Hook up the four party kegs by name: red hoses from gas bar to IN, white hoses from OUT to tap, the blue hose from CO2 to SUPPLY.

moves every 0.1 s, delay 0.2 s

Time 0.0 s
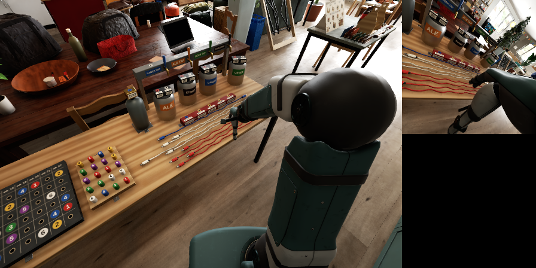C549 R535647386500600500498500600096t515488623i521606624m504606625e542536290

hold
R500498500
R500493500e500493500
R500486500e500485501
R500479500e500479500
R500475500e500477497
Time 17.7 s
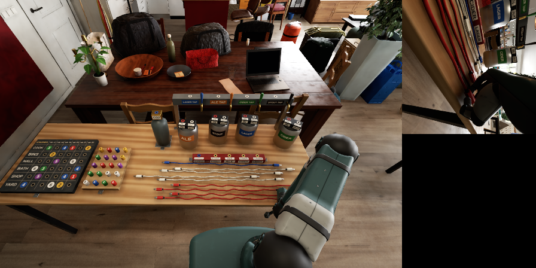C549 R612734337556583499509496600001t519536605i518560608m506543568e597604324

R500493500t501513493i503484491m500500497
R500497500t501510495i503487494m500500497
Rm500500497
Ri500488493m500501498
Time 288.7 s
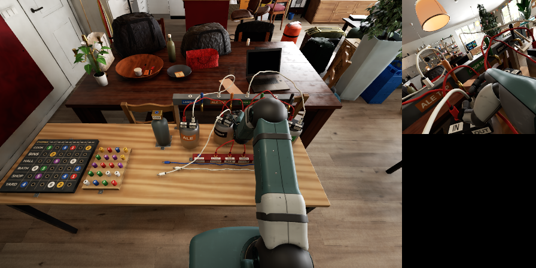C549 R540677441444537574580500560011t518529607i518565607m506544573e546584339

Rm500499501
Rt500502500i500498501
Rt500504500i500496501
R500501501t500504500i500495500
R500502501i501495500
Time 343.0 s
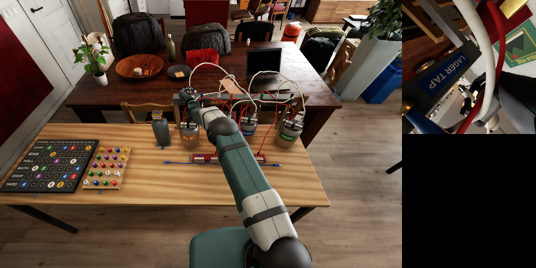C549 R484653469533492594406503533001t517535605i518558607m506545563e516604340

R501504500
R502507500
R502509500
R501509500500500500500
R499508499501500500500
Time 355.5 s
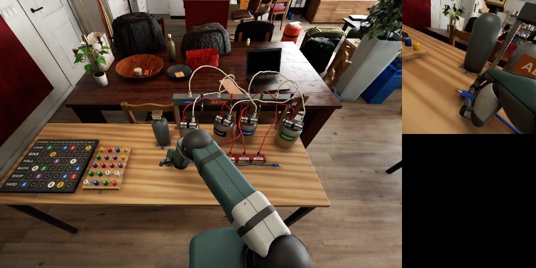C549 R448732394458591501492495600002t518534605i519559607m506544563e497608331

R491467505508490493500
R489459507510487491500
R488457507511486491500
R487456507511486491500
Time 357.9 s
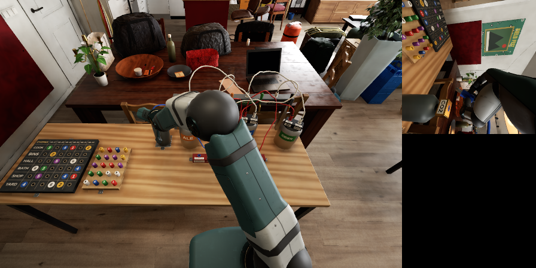C549 R438650413505564577404482522003t518534606i518559607m506545563e504562313

R496511547515495487500t502517491i504484490
R497513543514496488500t502519489i504482488
R498516538512497490500t502521487i504480486
R498517525508498494500t503523485i505478484
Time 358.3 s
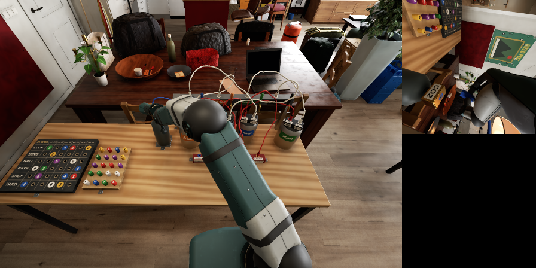C549 R437653430510547588401495514003t519534605i518558607m506545563e501577323

R499516511
R500511502t503522487
R500504499500500500500t502518490i504481488m500500499
Rt501514493i503485491m500501498
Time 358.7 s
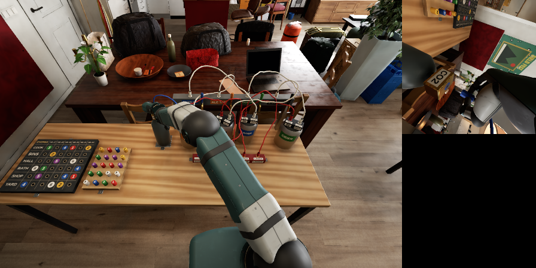C549 R437659439511538592401501511002t519535605i519559607m506545563e499587327

R500500500t500510495i502488494
Rt500509495i502489494m500500499
Rm500499501
hold
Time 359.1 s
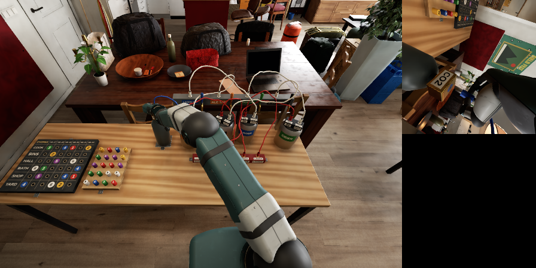C549 R436660439511538592401501511003t519534606i518559608m506546561e499587327

R501503500
R502506501
R502509501
R501509500
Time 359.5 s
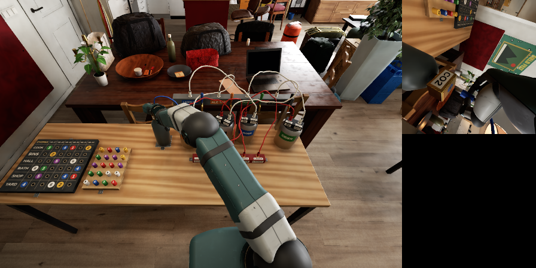C549 R437661439511539592401501512003t519534605i518559608m506545562e499588328

R499507499502499499500
R498505499503498497500
R499508499
R500512500t502512494i503487492
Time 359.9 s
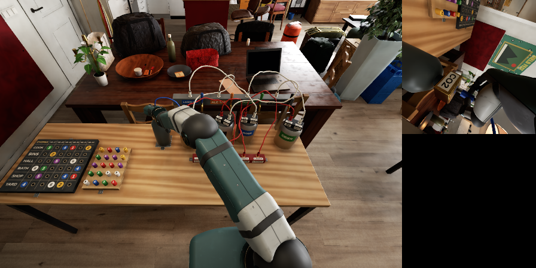C549 R437664439511537592401502511003t518534605i518559608m506545562e499590328

R500511500t503515493i504484490
Rt503517491i504482488
R500506500t504519489i505480486
Rt504522487i505478484
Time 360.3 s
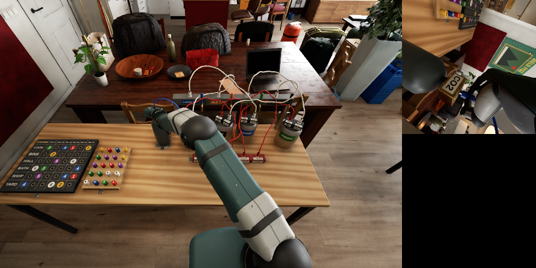C549 R436666439511535593401503510002t517534605i518559607m506545562e498592329

Rt504520489i505480487
R500503500t502509496i502491495
R500500500t500499500i500501500
R500497500t500497500i500503500
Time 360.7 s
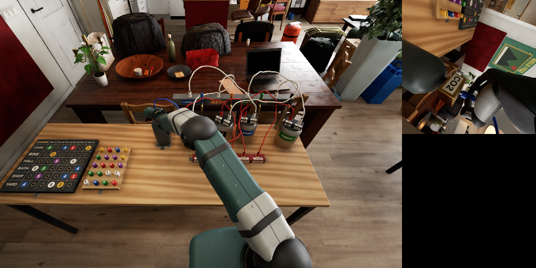C549 R436666439511536593401503510002t517534605i518558607m506545562e498592329

R500495500500500501500t500495500i499504500
R500490501500501502500
R501485501499501502500
R501486501i500501500m500500501
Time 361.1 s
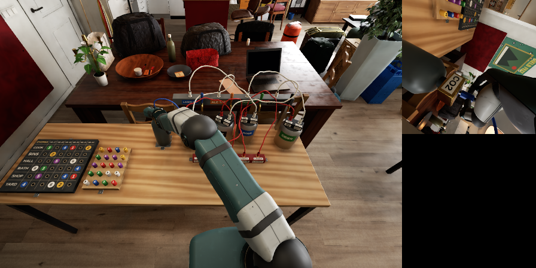C549 R436665439511536593401503510008t517530605i518562608m506545562e499590328

R501491500500501501500t501501501i500501500m500499505
R500496500500500501500t501500501m500500507
Ri500501500m500500506
Rm500500506
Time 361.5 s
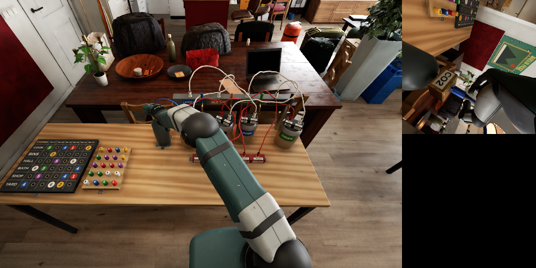C549 R437660439511537592401500511010t517529606i518564608m507544566e499587327

Rm500499505
Rm500499504
hold
Rt500505500i500495500m500500501
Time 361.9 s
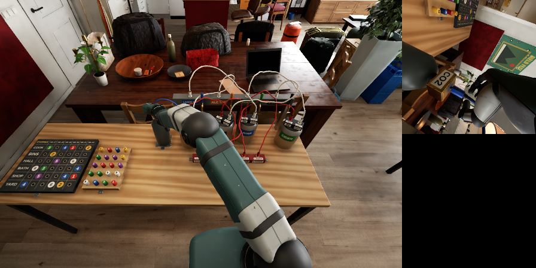C549 R436660439511537592401500511010t517529606i518565608m507544572e499587327

R501501500
R501502501i501495500
Rt500502500i501495500
R500500500i501495500
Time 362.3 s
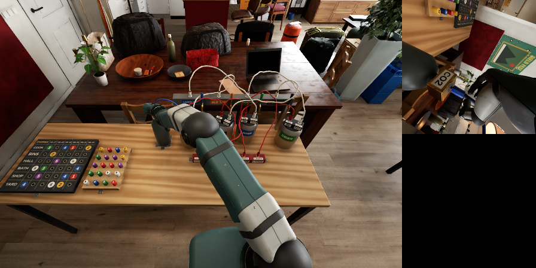C549 R437660439511537592401500511003t517534606i518560608m507544574e499588327

Rt500496500i500495500
Rt500496500i500495500
Ri500495500
Ri501495499
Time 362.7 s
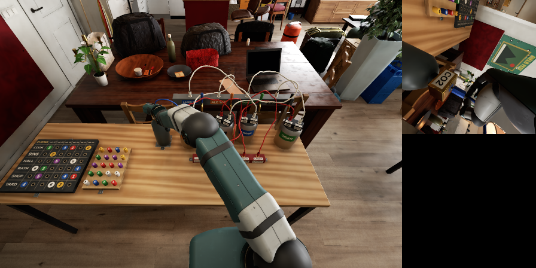C549 R436660439511537592401500511002t517531606i519554608m507544574e499588327

Ri501495498
R500502500t501503499i501497498
R501504500t501511495i502491493m500500498
R501507500t501514494i502489492m500500497
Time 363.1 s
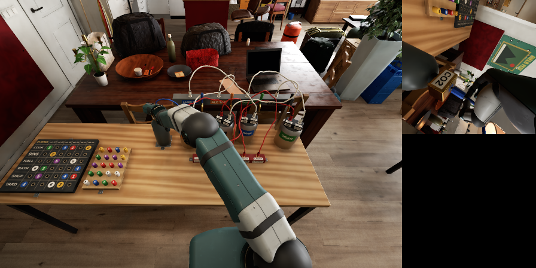C549 R436661440511537592401500511001t517532606i520551608m507544574e499588328

R501512500t502515493i503486490m500500497
R501518500499500500500t503516491i504483488m500500497
R502524501t503518490i504481486m500500497
R502526500t503520488i505479484m500500497
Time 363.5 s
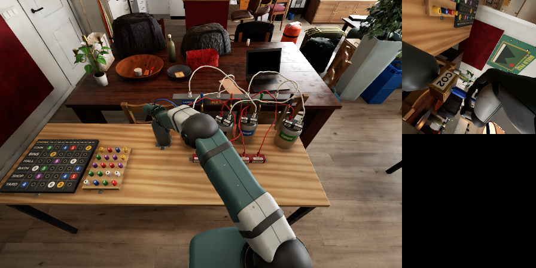C549 R436662440510536593401499511000t517535605i519552608m507544570e498590329

R502523498t504523485i506477481m500500497
R502519497t504524484i506476480m500500497
R501512498m500500497
R501508498m500500497
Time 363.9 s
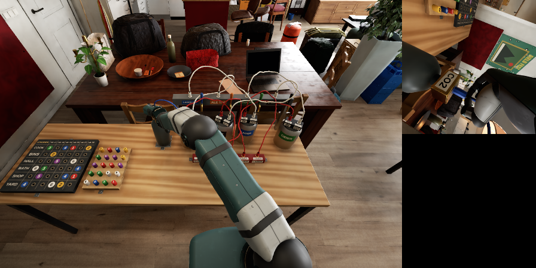C549 R436663441510536593401498512000t517536605i519552608m507544567e498591329

hold
Rm500501498
hold
Ri506475479
R501505499t504521486i505478482
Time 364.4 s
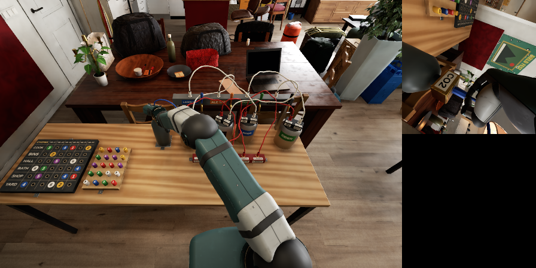C549 R436662440511537592401499512000t517536606i519552608m507545563e498590328

R500500500t502510494i502492492m500499505
R500497496t501496500i499509499m499499510
R499496489500499500500t501491502i498515500m499500508
R501494477499499501500t500490502i497516500m500500506
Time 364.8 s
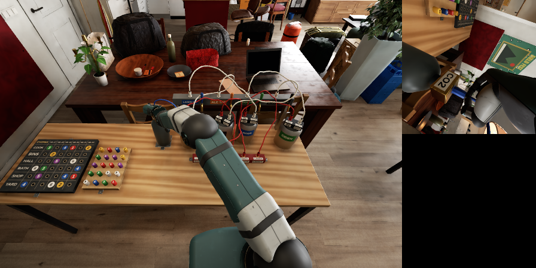C550 R436662439511538592401500511000t517535605i519554607m507544568e499589327

R508492464496500504500t500492502i498510501
R516492456493502508500t500497499i500503500m500500502
R524494454490505511500t500500499i500499500m500500501
R529495454487506512500
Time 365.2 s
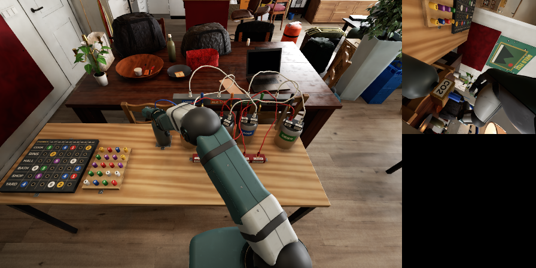C549 R440659423508545589401493513016t517525607i517569608m506544574e500576322

R531495454486507513500
R531495454487508513500
R531495455487508513500
R532497457487508512500
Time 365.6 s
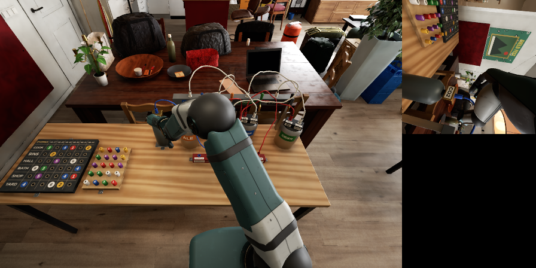C549 R452658404506561579406478525014t517526606i517568608m506544574e506560313

R532500461487509512500
R533504467487510512500
R533508474488511512500
R533513480489512512500
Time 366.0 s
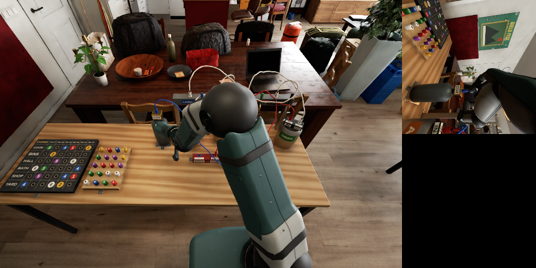C549 R463658389504574567413469539014t517526606i517568608m506544574e513551306

R533517485489512511500
R533520490490513511500
R534523495491513511500
R534526499491514510500
